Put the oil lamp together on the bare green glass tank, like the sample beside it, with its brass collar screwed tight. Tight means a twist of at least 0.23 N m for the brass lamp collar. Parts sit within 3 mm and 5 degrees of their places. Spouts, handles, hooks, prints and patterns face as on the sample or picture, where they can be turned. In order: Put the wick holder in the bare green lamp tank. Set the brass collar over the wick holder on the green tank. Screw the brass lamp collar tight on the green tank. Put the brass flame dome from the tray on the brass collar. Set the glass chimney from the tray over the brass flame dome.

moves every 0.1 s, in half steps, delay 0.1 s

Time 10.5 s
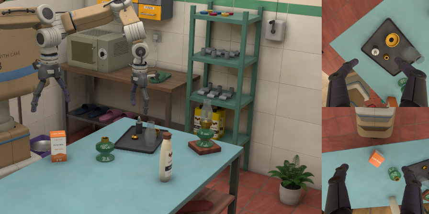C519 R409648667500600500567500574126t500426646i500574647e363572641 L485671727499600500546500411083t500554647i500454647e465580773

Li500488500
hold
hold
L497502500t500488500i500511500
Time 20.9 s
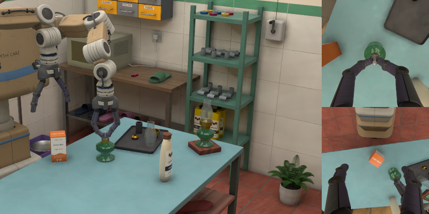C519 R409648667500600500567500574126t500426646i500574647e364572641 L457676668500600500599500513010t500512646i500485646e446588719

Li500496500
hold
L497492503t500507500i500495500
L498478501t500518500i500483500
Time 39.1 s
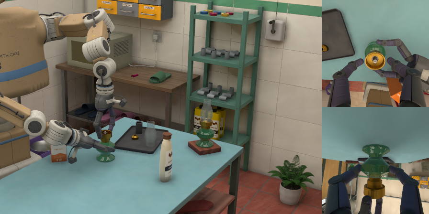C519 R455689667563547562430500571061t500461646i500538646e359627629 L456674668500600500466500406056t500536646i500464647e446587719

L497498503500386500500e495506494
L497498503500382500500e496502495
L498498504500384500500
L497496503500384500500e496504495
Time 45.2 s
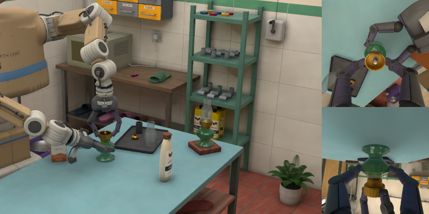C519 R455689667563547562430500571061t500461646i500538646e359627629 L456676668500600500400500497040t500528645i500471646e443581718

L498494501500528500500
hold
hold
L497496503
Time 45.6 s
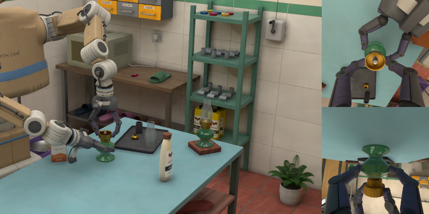C519 R455689667563547562430500571061t500461646i500538646e359627629 L456676668500600500403500524040t500528645i500471646e442579718

hold
Lt500483495i500526492
Lt500501500i500501500
L498494501500498500500t500502500i500498500
L498494501500496500500t500504500i500496500
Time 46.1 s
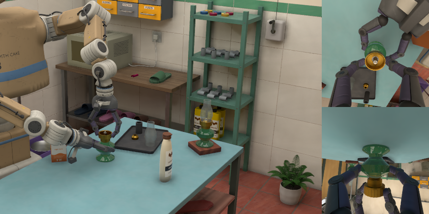C519 R455689667563547562430500571061t500461646i500538646e359627629 L456676668500600500403500524043t500530646i500470646e442579718

L498494501500476500500t500505500i500495500
L498494501500444500500t500505500i500495500
L497496503500414500500i500497500
L497496503500396500500
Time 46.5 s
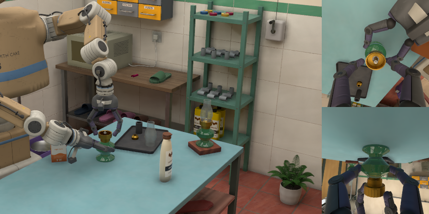C519 R455689667563547562430500571061t500461646i500538646e359627629 L456675668500600500400500497054t500536646i500465646e443580718

L497496503500390500500
L497496503500384500500
L498496501502382499500
L498498501502382499500
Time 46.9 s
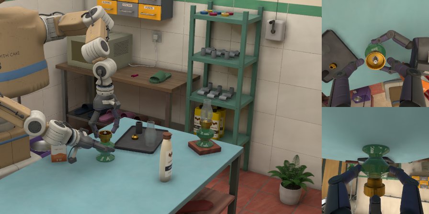C519 R455689667563547562430500571061t500461646i500538646e359627629 L456675668500600500432500427055t500537646i500465646e445584719

L496498501500386500500
L497498503500384500500
L497498503500382500500e499510496
L495498504502382499500
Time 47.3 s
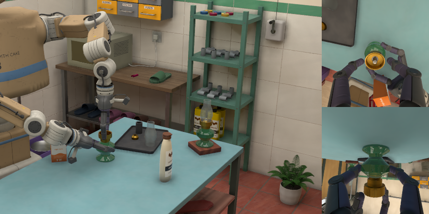C519 R455689667563547562430500571061t500461646i500538646e359627629 L456675668499600500507500400055t500537646i500465646e446588719

L497496503502384499500e495496494
L497498503500386500500
L497496503499384498500e499498498
L498498504500384500500e497498497
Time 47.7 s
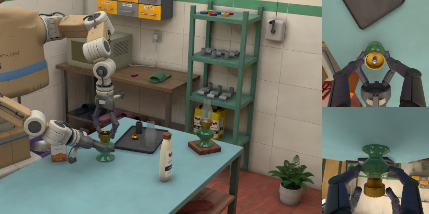C519 R455689667563547562430500571061t500461646i500538646e359627629 L456675668500600500578500437055t500537646i500465646e446588719

L498496504500382500500
L497498503500384500500e495506494
L497498503500384500500e496500495
L497496503500384500500e496500495
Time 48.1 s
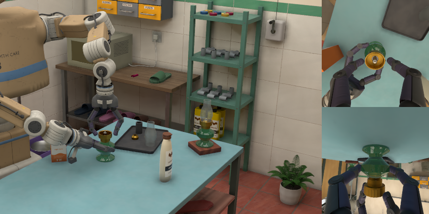C519 R455689667563547562430500571061t500461646i500538646e359627629 L456675668500600500599500514055t500537646i500465646e446588719

L497496503500382500500e495506494
L497498503500386500500e495506494
L497498503500382500500e495506494
L497498503500384500500e495506494
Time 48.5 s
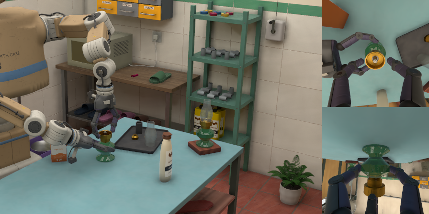C519 R455689667563547562430500571061t500461646i500538646e359627629 L456675668500600500556500583055t500537646i500465646e446588719

L497498503500384500500e495506494
L497498503500384500500e496502495
L497496503500382500500
L497496503500386500500e496504495
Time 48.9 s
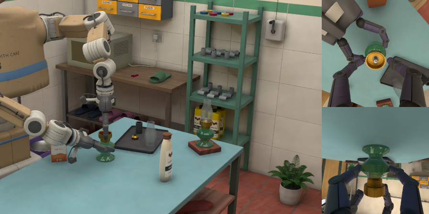C519 R455689667563547562430500571061t500461646i500538646e359627629 L456675668500600500487500599055t500537646i500465646e446588719

L497498503499392498500
L498496501499400498500
L497498503500424500500e498512494
L497498503500458500500
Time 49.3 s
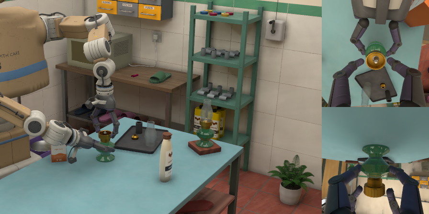C519 R455689667563547562430500571061t500461646i500538646e359627629 L456675668500600500418500557055t500537646i500465646e447590719

L497498503500484500500
hold
hold
L497500505t500495500i500505500
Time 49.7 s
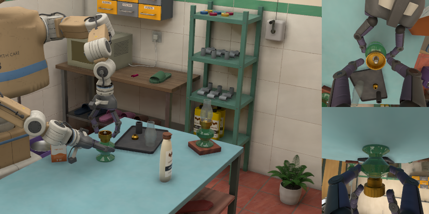C519 R455689667563547562430500571061t500461646i500538646e359627629 L456675668500600500411500546055t500537646i500465646e447590719

L495500507500502500500
L495500504i500505500
L497498503500506500500t500496500i500505500
L497500503500518500500t500496500i500499500
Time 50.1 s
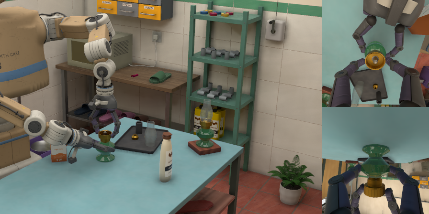C519 R455689667563547562430500571061t500461646i500538646e359627629 L456675668500600500412500547047t500532646i500469646e447590719

L497500503500534500500t500500501i500501500
L497500503500560500500t500489497i500519495
L497500503499586498500t500477492i500538485
L497498503499600498500t500467486i500547477
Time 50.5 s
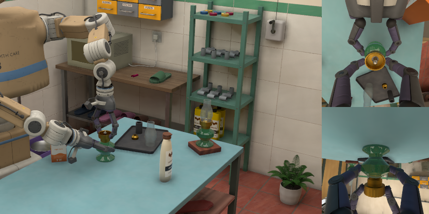C519 R455689667563547562430500571061t500461646i500538646e359627629 L456676668500600500432500573042t500529646i500471646e447590719

L497498503500602500500i500545477e490482495
L497498503500604500500t500467486i500546476
L497496503500604500500t500468486
L497496503500602500500
